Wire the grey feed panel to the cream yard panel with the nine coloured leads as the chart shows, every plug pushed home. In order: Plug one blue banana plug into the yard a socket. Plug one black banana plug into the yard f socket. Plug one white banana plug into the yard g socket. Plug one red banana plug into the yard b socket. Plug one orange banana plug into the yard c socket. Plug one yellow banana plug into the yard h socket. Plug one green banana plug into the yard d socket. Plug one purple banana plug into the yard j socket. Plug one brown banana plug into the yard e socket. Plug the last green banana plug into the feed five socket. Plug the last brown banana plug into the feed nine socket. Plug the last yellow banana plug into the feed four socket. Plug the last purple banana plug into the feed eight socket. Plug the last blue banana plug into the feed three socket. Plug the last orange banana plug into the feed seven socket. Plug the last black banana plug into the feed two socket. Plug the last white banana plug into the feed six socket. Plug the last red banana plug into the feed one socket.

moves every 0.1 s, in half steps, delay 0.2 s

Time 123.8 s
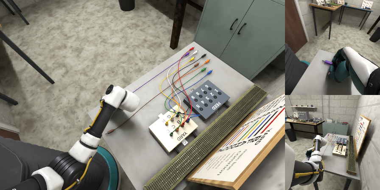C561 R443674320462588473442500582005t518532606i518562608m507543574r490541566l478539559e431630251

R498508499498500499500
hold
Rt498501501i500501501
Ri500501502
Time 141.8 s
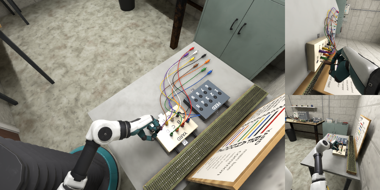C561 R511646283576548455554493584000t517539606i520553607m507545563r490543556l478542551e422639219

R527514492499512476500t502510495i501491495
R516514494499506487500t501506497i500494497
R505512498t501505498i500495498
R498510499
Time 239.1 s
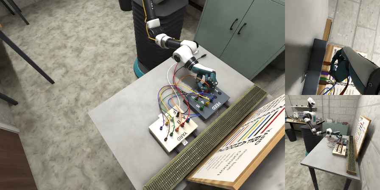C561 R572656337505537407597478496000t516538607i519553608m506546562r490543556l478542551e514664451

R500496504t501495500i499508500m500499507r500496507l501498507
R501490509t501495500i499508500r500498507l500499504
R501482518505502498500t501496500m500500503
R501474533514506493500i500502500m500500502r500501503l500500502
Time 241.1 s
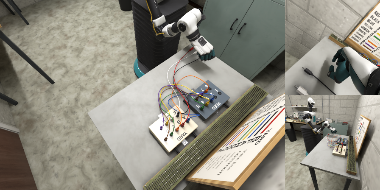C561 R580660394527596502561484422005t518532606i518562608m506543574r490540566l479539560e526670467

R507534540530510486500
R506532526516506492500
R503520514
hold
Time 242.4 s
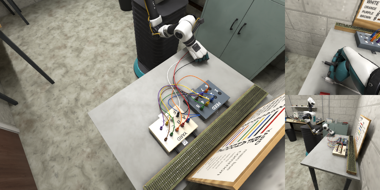C561 R583673406540588524552500414005t518532606i518562608m506543574r490540566l479539560e520675474

R500510504
Rt499500501
Rt499500501
hold
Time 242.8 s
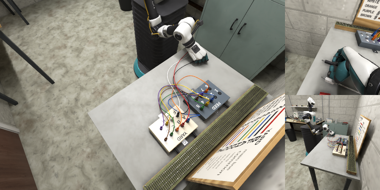C561 R583674406541588523552499414005t518532606i518562607m506543574r490540566l479539560e520675475

Rt499503499i500497499m500500499r500500499l500500499
Rt500506498i501495498m500500497r500500497l500500497
Rt500509496i501491496
R501506503t500510496i501491496m500500497r500500497
R499498502t500509497i501492497m500500497r500500497l501501498
R499488502m500500497l501501498
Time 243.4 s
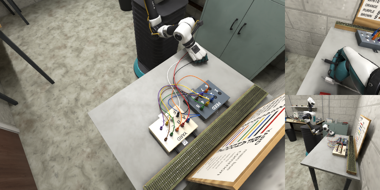C561 R583675406541588524552499414000t519538603i519556604m506543571r490540563l479539557e520675475

R501474503t500508497i501493498m500500497r500500497l501501498
R501460503t500507497i501494498m500500497r500500497l500500498
R500452504t500504499i501497500m500500497l500500498
R500452504t500503499m500500497r500501497l500500498
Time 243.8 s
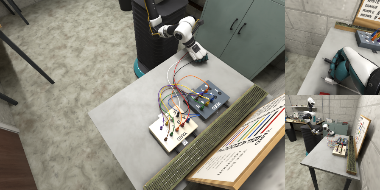C561 R583671406540588524552500414000t519539605i519555605m507543567r490540560l479540554e521674474

R501466503m500501498l500501498
Rt500504498i500496499m500501498
Rm500501499r500501499l500501499
hold
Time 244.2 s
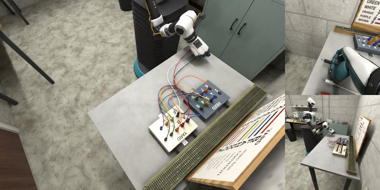C561 R583665406540588524552500414000t518539605i519556607m507544564r490541557l478541552e523673471

hold
R501488498496498505500t501505498m500501499r499501499
R500472489488498512500
R502458470475496524500
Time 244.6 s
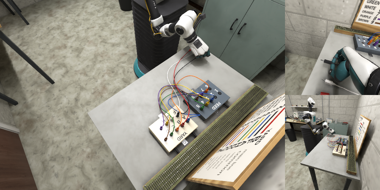C561 R582665405539589524552500414000t518539605i519556607m507544563r490542557l478541551e523672471

R505452448464494533500
R506454429458492539500i501495498
R506460418456490542500t501506497i501494497
R503466415456490542500t501508496i501492496
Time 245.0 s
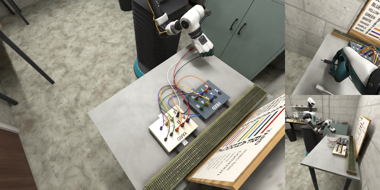C561 R582657395521598506556493417000t518539605i519556607m507545562r490542556l478541551e535665466

R503470415454492541500t501509495i501491495
R503474415454492541500t501510495i502490495
R505478415454490541500t501512494i502489494
R504480413454490541500
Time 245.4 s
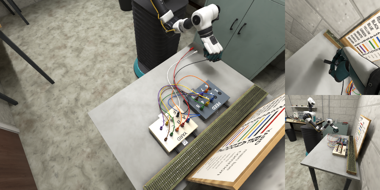C561 R582652377494597477564486424000t517540605i519555607m507545562r490542556l478541551e543657461

R502484412452490541500t502512494
R502486412453492539500
R502488414455492540500
R502490412454490541500
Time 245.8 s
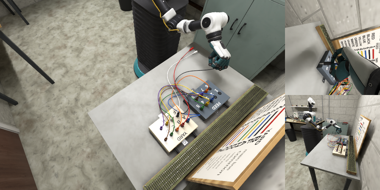C561 R582648358471581449572484433000t516541605i522555608m507545562r490542556l478541551e545652457

R501494411454490541500
R498500417456490538500
R496502427461492531500
R495508444470492524500
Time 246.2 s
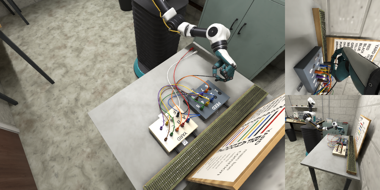C561 R582646340456553428580487442000t516541605i522555608m507545562r490542556l478541551e544648451

R496512459480494517500
R495516476487496510500
R497514492t503509495i499490494
R498512499497498501500t502505497i498494496r500501499l500501499
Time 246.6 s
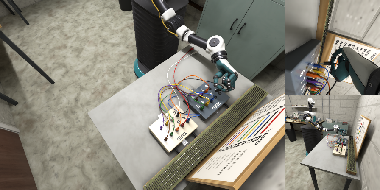C561 R581648330453535419584489446000t516541605i522555608m507545562r490542556l478541551e541646447

R499506502t502504498i498495497
R498504504
R498500504
hold
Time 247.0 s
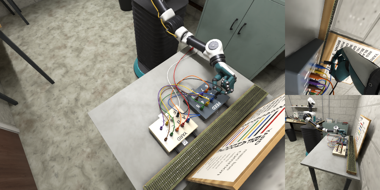C561 R581650330453534419584489447000t517540606i519555608m507545562r490543555l478542550e540646447

hold
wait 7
R503498503
R505498504
R507498503
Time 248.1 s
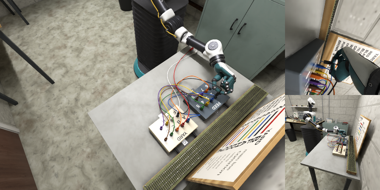C561 R580651330453534419584489447000t517540606i519555608m507545562r490543555l478542550e540646447

R506498502
R503500503
R500502504
R500504504
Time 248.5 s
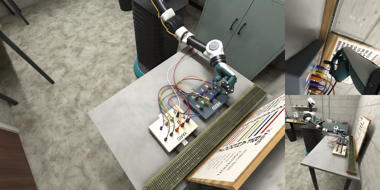C561 R582651330453534419584489447000t517540606i519555608m507545562r490543555l478542550e541646446

R500506504
R499506502
R498504504499500497500
R494500504499500487500
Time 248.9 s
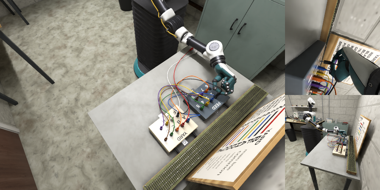C561 R582653330453534419584489447000t517540606i519555608m507545562r490543555l478542550e540646447

R490500504499500478500
R490500502499500482500t502507497i501493496
Rt502508496i501492495
Rt502509496i501491495
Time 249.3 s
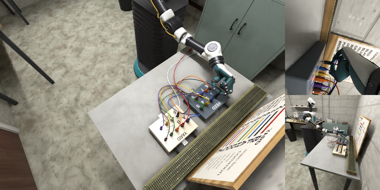C561 R581654330456538418583481447000t517540606i519555608m507545562r490543555l478542550e538648447

Rt502510495i502490494
Rt503511494i503489493
R498502504t503512494i503488493
R498510504
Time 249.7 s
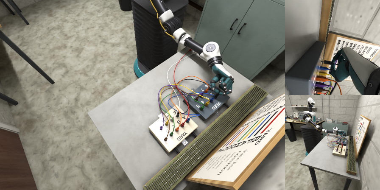C561 R580654330457538418582480447000t516541605i519555608m507545562r490543555l478542550e538648447

R497516503
R497522503
R497524501
R497526503
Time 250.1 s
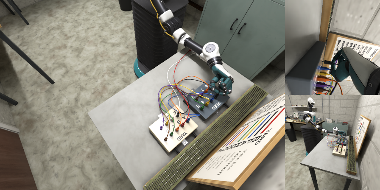C561 R580655330457538418582479447000t516541605i519555608m507545562r490543555l478542550e538649447

R497528503
R497528503
R497522501502500501500
hold
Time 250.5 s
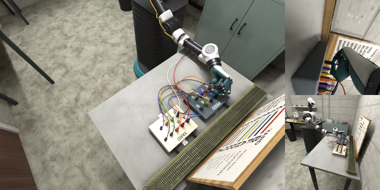C561 R580657330457538418582479447000t514541605i519556608m507545562r490543555l478542550e537649447

hold
R498512504
R498502504
R501496503
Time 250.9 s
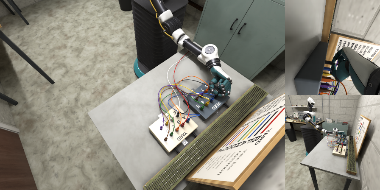C561 R580657330458538418582478448000t514542605i519556608m507545562r490543555l478542550e537649447

R501492503
R500492504
hold
R500494504t503509495i502490494
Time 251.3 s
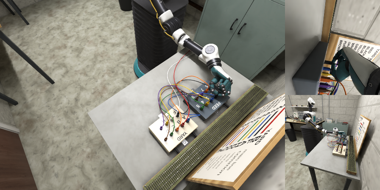C561 R580657330457539418582479447000t516541605i519555608m507545562r490543555l478542550e538649447

Rt503505497i502493496
Rt502504498i501494497
Rt502503498i501495497m500500501r500500501l501499501
R500498504t502499500i500499499m500499505r500500503l500500503
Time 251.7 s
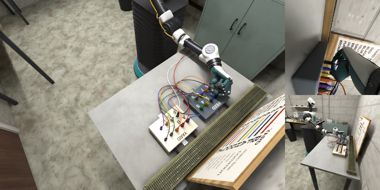C561 R580656330457539418582480447000t516540605i519556608m507545562r490543555l478542550e538649447

Rt501494501i499504499m500497508r500498508l501498507
R500496504t501493502i499506500m500499507r500498506l501498505
R502490512500498500500t501493502i499506500m500501505l500499503
R504480521t502495501i500503500m500501505r500500502l500500502
R504470543504494502500t501499500m500499503r500500502l500500502
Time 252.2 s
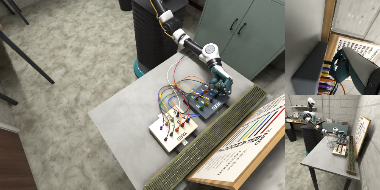C561 R580657330457539418582480447002t517535607i518560608m507543570r490541562l479540556e538649448

R500468567507486503500t500500499m500500502r500500502
R497472585511480505500r500500502
R494480597513476505500l501499501
R490486606517472507500r500499501
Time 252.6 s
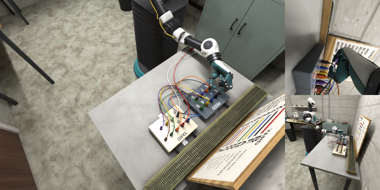C561 R581652339462541417586482452005t518532607i518562608m507543574r490541564l478540558e538657456

R488494612518468508500r500499501
R485498617521464507500
R482504620525458508500
R479508621527454509500
